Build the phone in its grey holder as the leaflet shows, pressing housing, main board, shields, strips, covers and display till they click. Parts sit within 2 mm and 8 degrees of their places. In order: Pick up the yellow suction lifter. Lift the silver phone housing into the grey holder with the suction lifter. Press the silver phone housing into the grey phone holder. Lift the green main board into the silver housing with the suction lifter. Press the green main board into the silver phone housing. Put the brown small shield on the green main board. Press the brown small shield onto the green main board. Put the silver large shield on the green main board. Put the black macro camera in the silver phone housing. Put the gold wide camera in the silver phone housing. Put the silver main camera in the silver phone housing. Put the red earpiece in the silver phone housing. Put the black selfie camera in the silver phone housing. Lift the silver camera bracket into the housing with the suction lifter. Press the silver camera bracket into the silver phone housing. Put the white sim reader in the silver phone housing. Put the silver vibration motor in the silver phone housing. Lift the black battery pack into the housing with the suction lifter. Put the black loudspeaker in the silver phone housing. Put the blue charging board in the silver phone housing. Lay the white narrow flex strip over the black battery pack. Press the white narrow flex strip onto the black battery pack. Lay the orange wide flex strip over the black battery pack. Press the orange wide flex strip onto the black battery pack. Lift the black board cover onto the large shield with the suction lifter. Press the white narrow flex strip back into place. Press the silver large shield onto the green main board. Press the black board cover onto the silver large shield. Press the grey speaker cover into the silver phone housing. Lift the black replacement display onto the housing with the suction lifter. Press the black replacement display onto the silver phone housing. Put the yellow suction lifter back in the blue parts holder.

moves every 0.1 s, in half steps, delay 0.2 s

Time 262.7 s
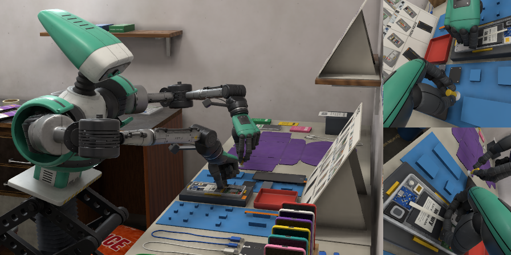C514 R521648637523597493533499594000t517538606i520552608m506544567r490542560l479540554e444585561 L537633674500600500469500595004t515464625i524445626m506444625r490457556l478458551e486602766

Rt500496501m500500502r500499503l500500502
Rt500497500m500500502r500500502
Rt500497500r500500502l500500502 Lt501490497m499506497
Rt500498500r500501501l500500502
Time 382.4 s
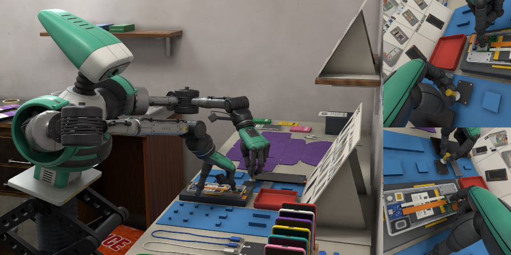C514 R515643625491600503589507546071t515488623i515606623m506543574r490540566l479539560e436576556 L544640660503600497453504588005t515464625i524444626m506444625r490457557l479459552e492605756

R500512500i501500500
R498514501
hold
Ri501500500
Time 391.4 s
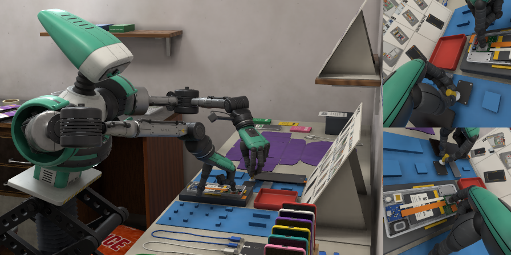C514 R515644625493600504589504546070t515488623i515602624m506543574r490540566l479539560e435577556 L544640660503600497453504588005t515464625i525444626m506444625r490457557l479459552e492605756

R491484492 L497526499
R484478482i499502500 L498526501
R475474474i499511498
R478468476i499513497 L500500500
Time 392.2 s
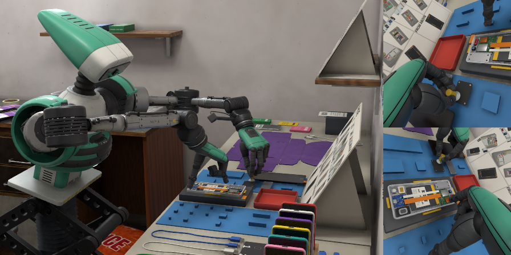C514 R509634618491600503589507546070t515488623i515604624m506543574r490540566l479539560e428575552 L544640660503600497453504588005t515464625i525444626m506444625r490457557l479459552e492605756

R469504468
R484504482
R494502496
hold
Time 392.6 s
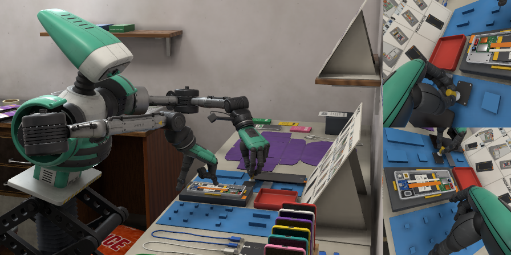C514 R501634610491600503589507545071t515488623i515604624m506543574r490540566l479539560e417578547 L544640660503600497453504588005t515464625i525444626m506444625r490457557l479459552e492605756

hold
L500506500501500497500
L500512500
L500514500501500497500
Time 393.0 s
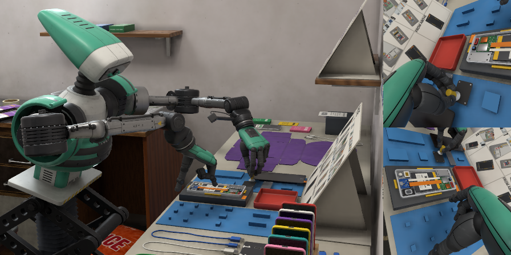C514 R501634610491600503589507546071t515488623i515604624m506543574r490540566l479539560e416578547 L544641660503600497453504588005t515464625i525444626m506444625r490457557l479459552e492605756

L500510500
hold
Lt502490497i498506498
Lt502489497r499500499
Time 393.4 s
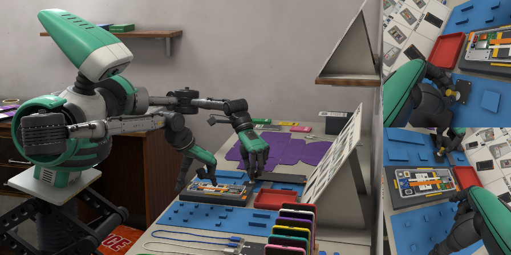C514 R501634610491600503589507546071t515488623i515604624m506543574r490540566l479539560e416578547 L544642660505600497453504588005t515464625i525444626m506444625r490457557l479459552e492605756

Lt502488497i498507498m499506498l500499499
hold
L500496500r500499499
L500484500
L500468500
L497456497
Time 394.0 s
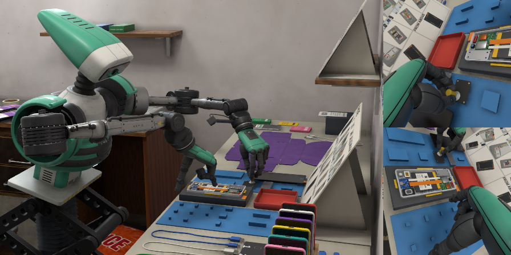C514 R501634610491600503589507546071t515488623i515604624m506543574r490540566l479539560e416578547 L544642660504600498453504588004t516464625i524444626m506445625r490457556l478458551e492605756

L488456481
L475464462
L461480437e519486460
L451492419
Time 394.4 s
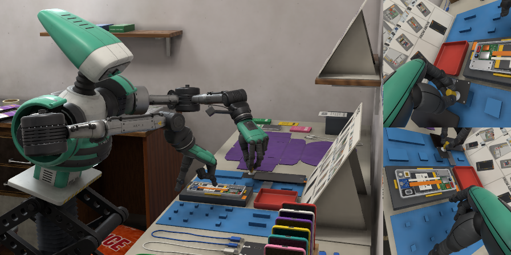C514 R501634610491600503589507546071t515488623i515604624m506543574r490540566l479539560e416578547 L542633657505600497453504588004t516464625i524444626m505445625r490457556l478458551e493603754

L445498415t500488496
L447502420
L463516445
L483526472
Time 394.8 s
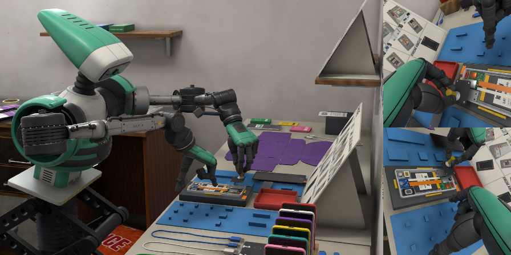C514 R501634610491600503589507546071t515488623i515604624m506543574r490540566l479539560e416578547 L531632638504600498453504588004t516463625i524444626m505445625r490457556l478458551e498601741

L493520492
hold
hold
L500500500
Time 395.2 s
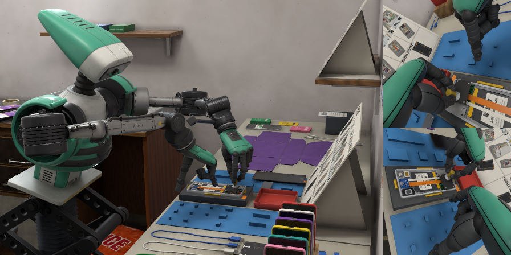C514 R501634610490600503589507546071t515488623i515604624m506543574r490540566l479539560e416578547 L529636634504600498453504588004t515463625i524444626m505445625r490457556l478458551e499603738

R501502502
R511510513 L500502500500502500500
R521516525 L499504503498504501500
R527520531 L499504504496504501500
R527520533e542492518 L499504503496506499500
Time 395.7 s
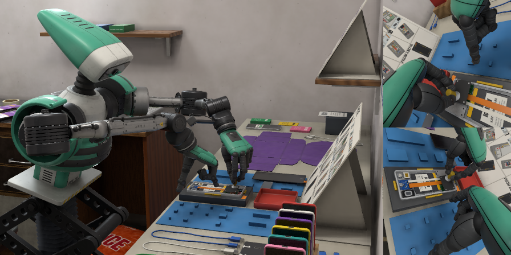C514 R503635612490600503589507546071t515488623i515604624m506543574r490540566l479539560e418578547 L529636634505600498454504589004t515463625i524444626m505445625r490457556l478458551e499603738

R524516530e538488519 L500504500
R523510526 L500506500
R520508523
R517508520
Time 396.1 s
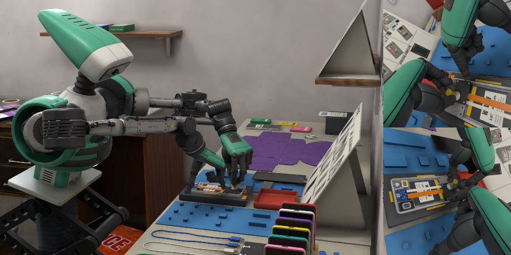C514 R509639619490599503589507546071t515488623i515604624m506543574r490540566l479539560e428576552 L529637634505600495456506590004t515463625i524444626m505444625r490457556l478458551e498605740

R510504512
R503502503
Lt499489496i498508497
hold
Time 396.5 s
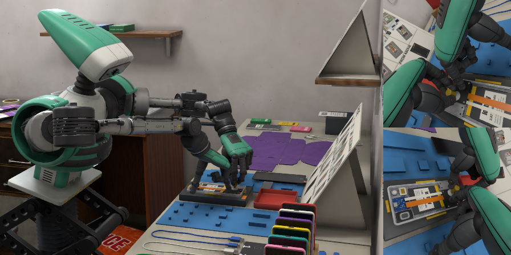C514 R511641622490600503589507546071t515488623i515604624m506543574r490540566l479539560e432576554 L529638634505600495456506590004t515463625i524444626m505444625r490457556l478458551e498605740

hold
R498504501 Lt500490497i498506498m501504498
R498510501 Lt500491497i499505498m501503498
R500512500 L499500503r500501501
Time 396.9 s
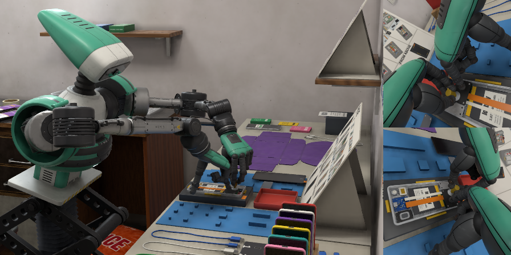C514 R511641622491600503589507546071t515488623i515604624m506543574r490540566l479539560e431576554 L529638634505600495456506590004t514464625i524445626m505444625r490457556l478458551e498605740

R500510500 Ll500501501
R500510500i500502499 Lt500492498i498506498
R498512501
R498514501i500503499 Lt500491498
